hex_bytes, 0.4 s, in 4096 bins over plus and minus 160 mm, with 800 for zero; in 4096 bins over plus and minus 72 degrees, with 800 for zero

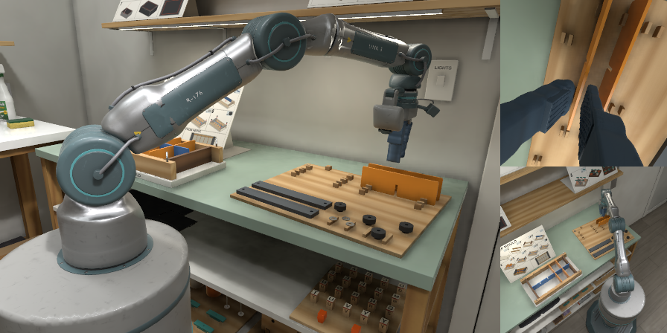R 385 257 902, -1 100 0, -65 0 -76, 12. Base. Camera 359, 0 30 95, 100 -1 0

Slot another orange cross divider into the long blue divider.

7FE8018117F8806805DDD800800800
